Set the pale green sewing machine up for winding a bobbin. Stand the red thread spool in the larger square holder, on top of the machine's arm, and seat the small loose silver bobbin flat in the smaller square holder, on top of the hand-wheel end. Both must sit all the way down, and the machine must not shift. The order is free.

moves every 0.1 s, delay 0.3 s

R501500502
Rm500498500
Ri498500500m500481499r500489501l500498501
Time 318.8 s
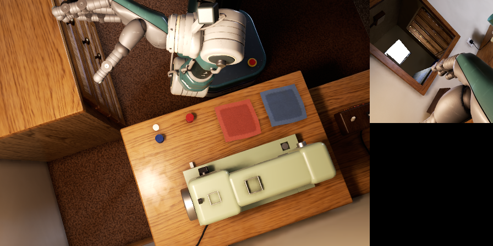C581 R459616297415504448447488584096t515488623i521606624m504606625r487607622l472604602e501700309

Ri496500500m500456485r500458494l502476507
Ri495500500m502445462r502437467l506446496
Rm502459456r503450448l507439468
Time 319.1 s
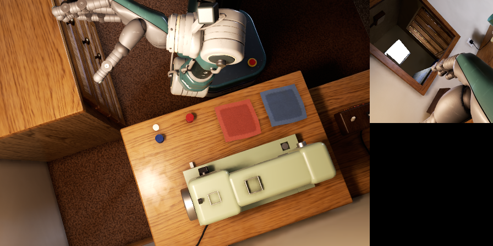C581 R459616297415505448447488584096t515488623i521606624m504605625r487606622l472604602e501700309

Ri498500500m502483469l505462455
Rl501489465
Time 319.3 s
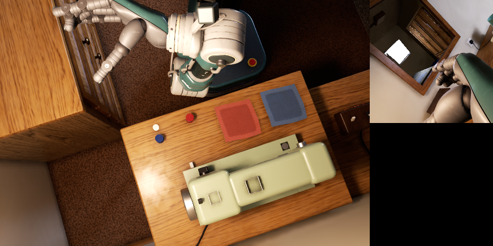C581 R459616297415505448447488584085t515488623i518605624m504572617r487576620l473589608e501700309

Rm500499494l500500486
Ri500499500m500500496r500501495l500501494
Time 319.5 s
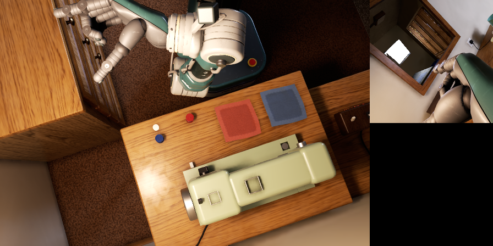C581 R459616297415505448447488584071t515488623i516604624m506545585r490540580l478541586e501700309

R502505502500499500500t500506501i500494501e507503501
R505512502502498499500t500511501i500489501e518509503
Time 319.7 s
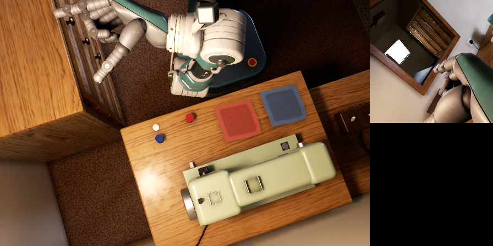C581 R459616297415505448447488584071t515488623i515605624m506544578r490540571l478538564e501700309

R508521501504497497500t500512501i500486501r500500499e521514506
R510528499505496496500t500513500i500486500
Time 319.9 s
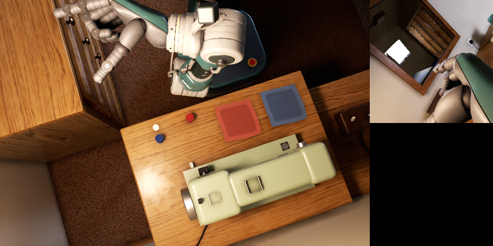C581 R459616297415504448447488584071t515488623i516604624m506543575r490540568l478538561e501700309

R511534496507494494500t500512500i500487500
R512538493509492492500t500513500i500488500e524519513
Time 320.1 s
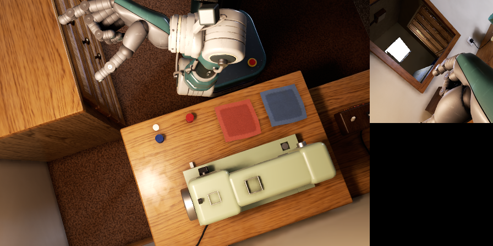C581 R460620297416507446446487583058t515496624i516596625m506544575r490541566l478539560e505702310

R513538492511491491500t500506500i500495500e527517513
R514537493511490491500t500504500i500496500e523514513
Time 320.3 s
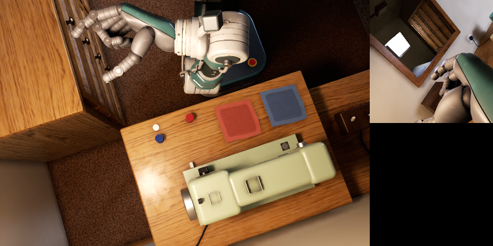C581 R462626297418512443442486580046t515504624i516587625m506544575r490540566l479539560e508707312

R513535496511490491500t500503500e518511512
R512534498511490491500e517509511
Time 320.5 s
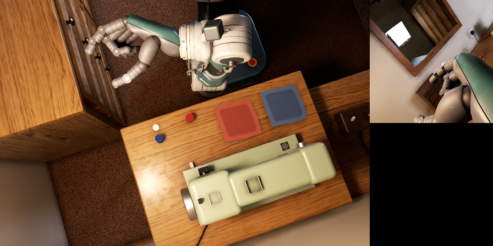C581 R465635294423521439436484575035t515511624i516579625m506544575r490540566l479539560e513711315

R512533500511490490500t499500500e517508509
R513532501511490490500t500505500i500493500m500500499r500500499l500500499e516506509
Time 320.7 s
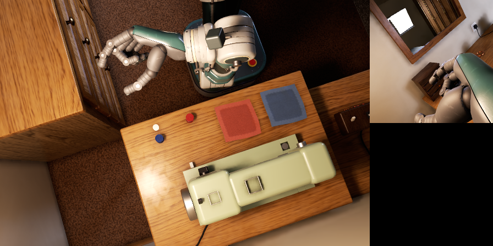C581 R467641293428529437431483571034t515512624i516579625m506544575r490540566l479539560e519715319

R513532502511490491500t500502500i499500500r500499500
R513532504512490491500t501505500i500497500r500500499
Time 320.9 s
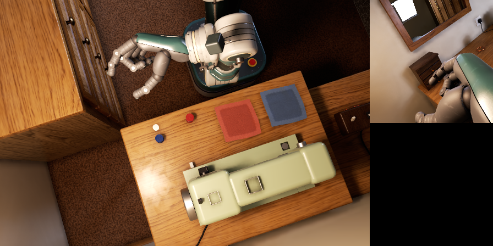C581 R470651292437541434423482562031t515514624i516577625m506544575r490540566l479539560e522718322

R513532505512490491500t500499500i500503500m500500501r500500501
R513533506511491491500t500499500i500502500e508507510
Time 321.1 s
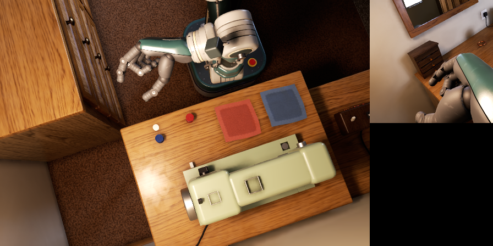C581 R473658292446551433418484554028t515516624i516574625m506544574r490540566l478539560e526720324

R513534506511491491500e500509511
R514536507511490491500e496511513
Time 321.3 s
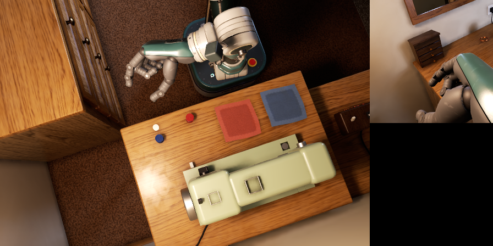C581 R476665293455560435413485547026t515518624i515575625m506544574r490540566l478539559e529722327

R515539509511490490500r500500499e503513518
R517543510511491491500e512514526
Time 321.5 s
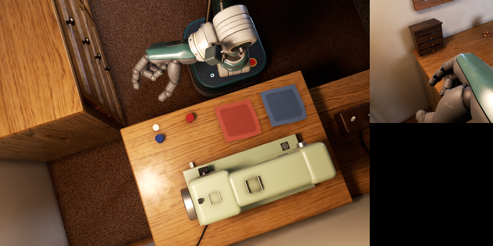C581 R479671293461567436410487541028t515517624i515576625m506544574r490540566l478539559e531724330

R519545511509492493500e513517535
R519546512506494495500e505521544
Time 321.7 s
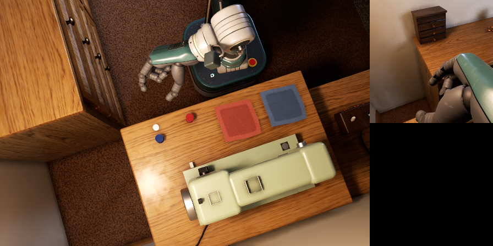C581 R483681295473576441405491531029t515516624i515577625m506544575r490540567l478539559e531727334

R518546513503497497500e493523551
R518547513e482522556
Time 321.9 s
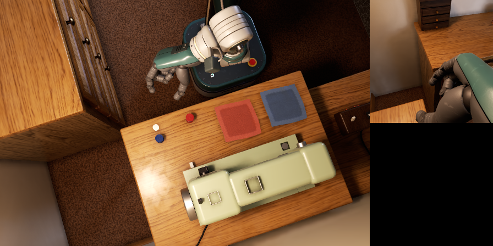C581 R486689297480580444404494526029t515516624i515577625m506544575r490540566l478539559e533731340

R518548512e474519557
R518548512e469513554
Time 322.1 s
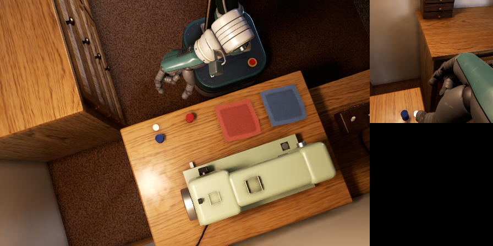C581 R491701300487584448402497521029t515516624i515577625m506544575r490540566l478539559e535736351

R518548511e465508548
R517548510e463503540
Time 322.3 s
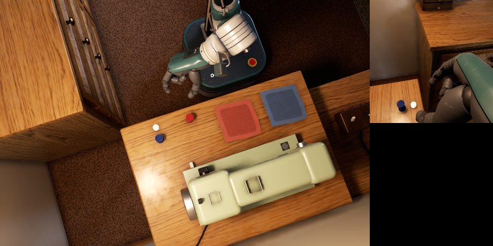C581 R495711302487584448402497521029t515516624i515577625m506544575r490540566l478539559e531741364

R515548509e467500534
R513547508e478498529
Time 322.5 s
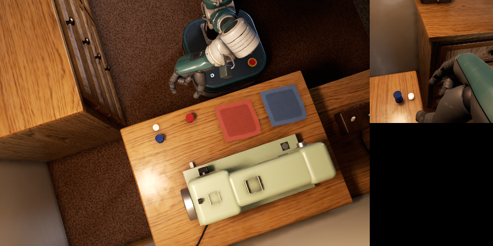C581 R499722305487584448402497521029t515516624i515577625m506544575r490540566l478539559e525744377

R511542505e490497524
R508535501e496498517
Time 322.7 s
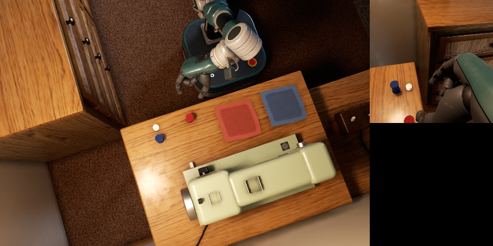C581 R501730306486584448402497521029t515516624i515577625m506544575r490540566l478539559e517745387

R504527499
R502520498
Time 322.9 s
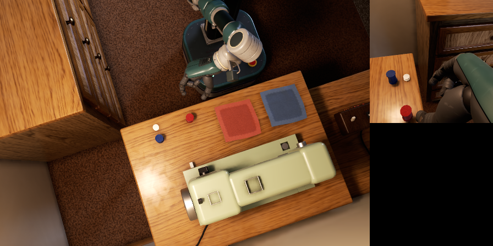C581 R505742308486585448402497521029t515516624i515577625m506544575r490540566l478539559e512744394

R501512498
hold
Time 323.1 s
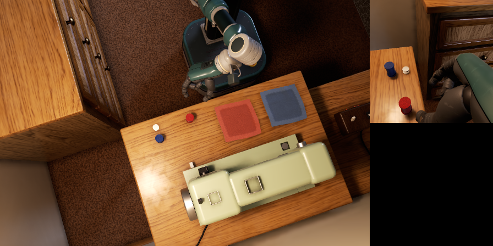C581 R506749308487585448402497521029t515516624i515577625m506544575r490540566l478539559e511744398

hold
hold
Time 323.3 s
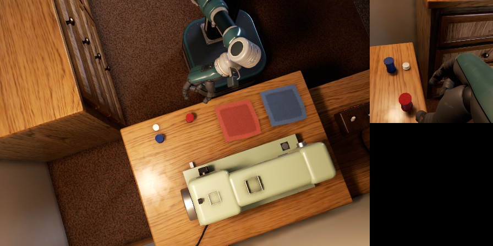C581 R506753307487585448402497521029t515516624i515577625m506544575r490540566l478539559e511744399

hold
hold
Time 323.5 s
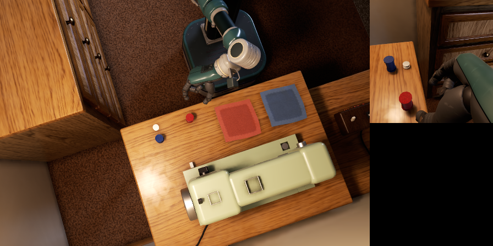C581 R506753307487585448402497521029t515516624i515577625m506544575r490540566l478539559e511743400

R501501501
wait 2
R500502500t500501500
R497508495t500503500i500498500
R494516489t501511499i501490499m500500498r500500499l501501499
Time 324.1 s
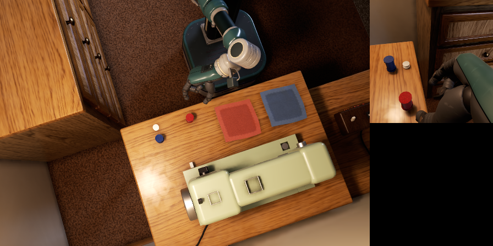C581 R506753307487585448402497521029t515516624i515577625m506544575r490540566l478539559e511743400

R492524484t500502500i500498500m500500499r499500500l501500501
R492529481t500510498i500491498m500500498r500500499l500500499
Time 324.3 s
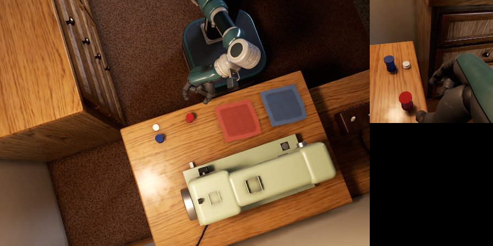C581 R506753307487585448402497521029t515516624i515577625m506544575r490540566l478539559e511743400

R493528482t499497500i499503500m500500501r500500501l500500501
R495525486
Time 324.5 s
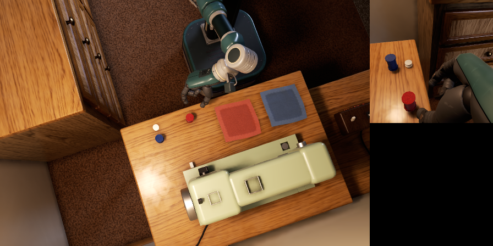C581 R504758304487585448402497521020t516522624i516571625m506544574r490540565l479539559e510744399

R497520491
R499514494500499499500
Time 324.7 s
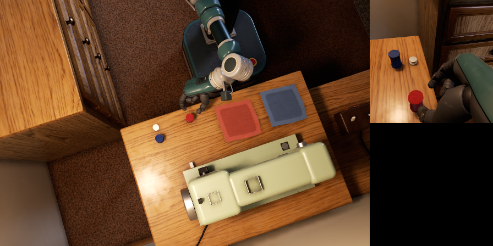C581 R502764300487585448402497521016t515525623i516569624m506544573r490540565l479539559e509744397

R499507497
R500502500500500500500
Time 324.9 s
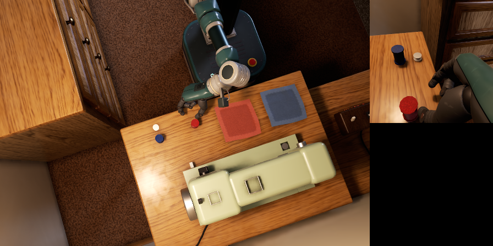C581 R501769297487585448402497521022t515521624i515573625m506544574r490540566l479539559e509744395

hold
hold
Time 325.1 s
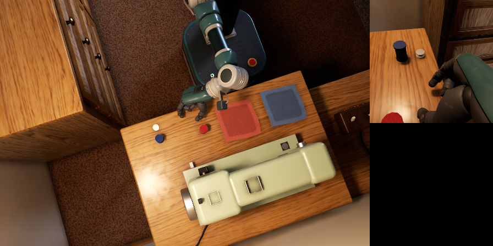C581 R501772295488585448402498520023t515520624i515574625m506544574r490540566l479539560e509744394

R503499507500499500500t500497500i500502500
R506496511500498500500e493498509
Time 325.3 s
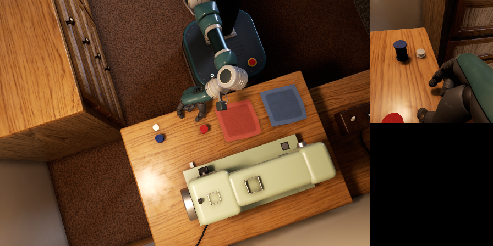C581 R501772295487585448402498520023t515520624i515574625m506544574r490540566l479539560e509744394

R512493509500494500500e486498505
R517492501500491500500e481499497
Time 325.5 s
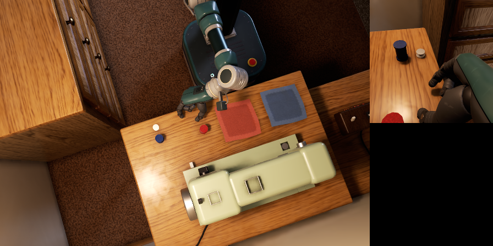C581 R501772296487585448402498520023t515520624i515574625m506544574r490540566l479539560e509744394

R519495488500489500500e487501487
R519499476500489500500e495502479
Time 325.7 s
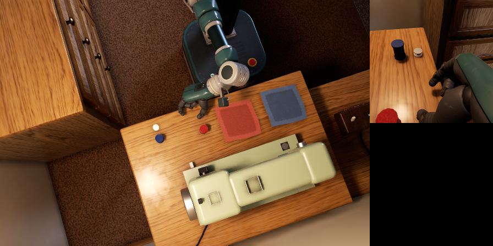C581 R503770298489585448402498518026t514518624i515576625m506544574r490540566l479539560e508744396

R515504474500493500500
R511506478
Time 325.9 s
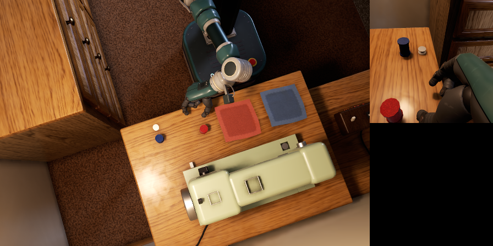C581 R506769298493585448401498510027t514518624i515576625m506544574r490540566l479539560e504744396

R507507486
R504507492
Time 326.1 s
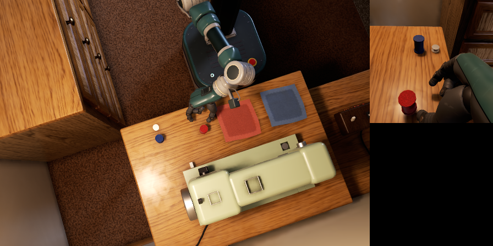C581 R510769291497585447400498503027t514518624i515576625m506544574r490540566l479539560e503744391

R501505497
hold
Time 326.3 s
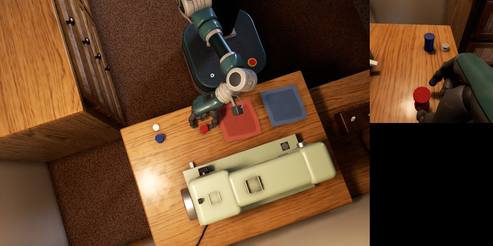C581 R512770287497585447400498502027t514518624i515576625m506544574r490540566l479539560e504745387

hold
hold
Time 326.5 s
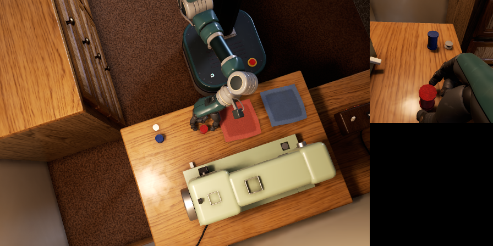C581 R513772286497585447400498502027t514518624i515576625m506544574r490540566l479539560e505745385

Rt501505500i500496500
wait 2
Rt500503500i500496500
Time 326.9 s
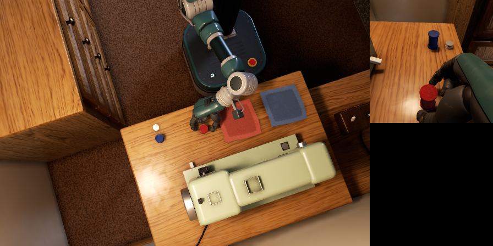C581 R513772285497585447400498502027t514518624i515576625m506544574r490540566l479539560e505745385

Rt500503500
Ri500496500
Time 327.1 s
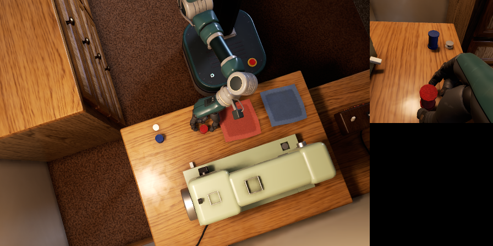C581 R513772285497585447400498502024t515520624i515574625m506544574r490540566l479539560e505745385

Rt500503500i500496500
Rt500503500
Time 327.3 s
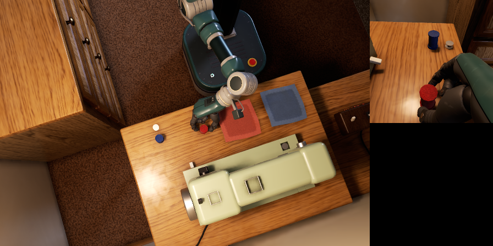C581 R512772285497585447400498502020t515523624i515572625m506544574r490540566l479539560e505745385

Rt500503500i500496500
Rt500503500i500496500
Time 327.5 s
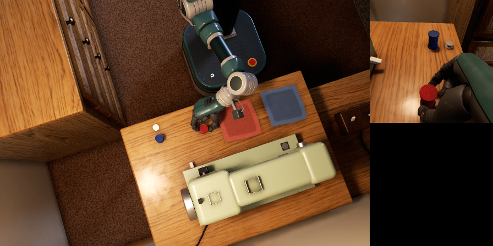C581 R512772285497585447400498502017t515524624i515570625m506544574r490540566l479539560e505745385

Rt500503500i500496500
Rt500503500i500496500
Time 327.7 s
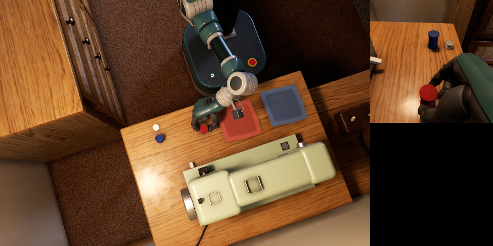C581 R512772285497585447400498502014t515526624i515567625m506544574r490540566l479539560e505745385

Rt500502500i500498500r500500499
Rt500503499i500497499m500500497r500500497l500500498
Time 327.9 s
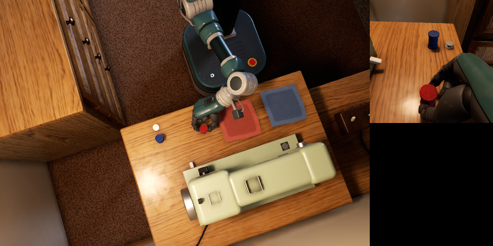C581 R512772285497585447400498502012t515527624i516565625m506544574r490540566l479539560e505745385

R501496500t500505499i500495499
R501488500m500500497r500500497l501500497
R501478500m500500497r500501498
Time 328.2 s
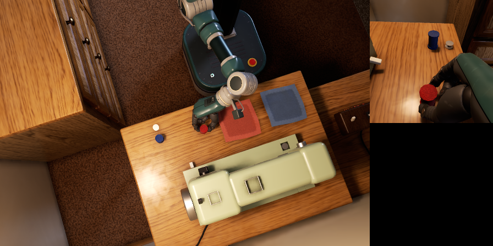C581 R512772285497585447400498502011t515528624i515564626m506544574r490540566l479539560e505745385

R502470500m500500497r500501498l500501498
R504462498500499500500r500501498
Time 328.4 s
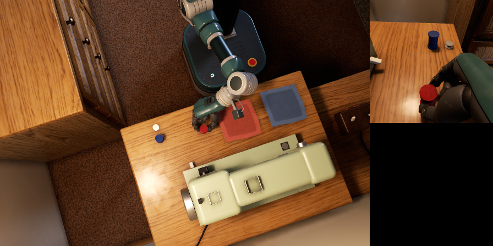C581 R513771285497585447400498502010t515528624i515564625m506544572r490540564l478539558e505745385

R505455496500497500500e501499479
R506450494499496501500e501498473
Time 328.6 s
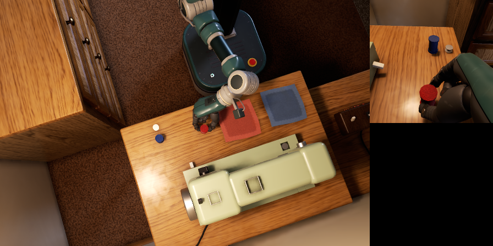C581 R513767285497585447400498502010t515528624i515564626m506544571r490540563l479539557e506745384

R508449491499494501500e504497468
R511450489500493500500e507496463
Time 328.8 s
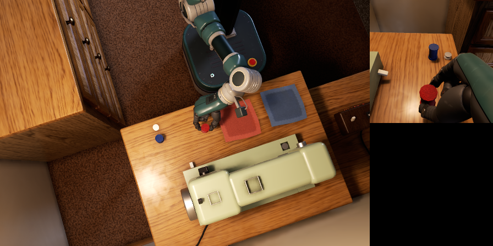C581 R513759285498585447400498501010t515528624i515564626m506544569r490541561l479540556e507745381

R512450488500493500500e509493458
R513451487500493500500e513490456
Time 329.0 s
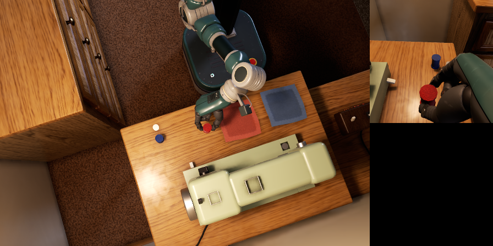C581 R514751283499585447400498499010t515528624i515564626m506544569r490541561l478540555e507744376

R514452485500492500500e526488460
R516453483500492500500e539485463
